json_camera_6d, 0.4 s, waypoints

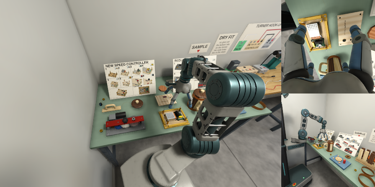R 258 35 730, 0 70 71, 68 -52 52, 160, tips 0 -93 157, 93 0 157, 0 93 158, -94 0 157. Base. Camera 698, 0 -70 -71
{"arm": {"position": [0.258, 0.035, 0.730], "rotation": [-0.734, -0.482, 0.478, 0.679, -0.520, 0.518], "gripper": 0.160, "thumb": [0.000, -0.093, 0.157], "index": [0.093, 0.000, 0.157], "middle": [0.000, 0.093, 0.158], "ring": [-0.094, 0.000, 0.157]}, "base": [0.000, 0.000, 0.000]}

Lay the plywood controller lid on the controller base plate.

{"arm": {"position": [0.240, 0.012, 0.769], "rotation": [-0.972, -0.168, 0.163, 0.234, -0.692, 0.683], "gripper": 0.160, "thumb": [0.000, -0.094, 0.157], "index": [0.094, 0.000, 0.157], "middle": [0.000, 0.093, 0.158], "ring": [-0.094, 0.000, 0.157]}, "base": [0.000, 0.000, 0.000]}
